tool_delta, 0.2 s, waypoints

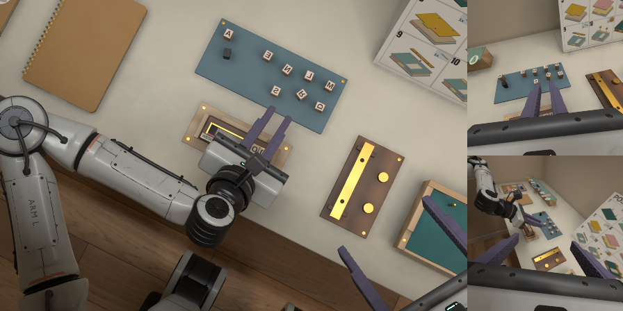R 221 1051 -19, -41 59 69, 86 1 51, 128. L 75 1230 163, 41 64 65, 85 0 -53, 20. Base. Camera 1303, 0 100 8, 100 0 0

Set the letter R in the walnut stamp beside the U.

R500500500500500500500 L502503507515500488500
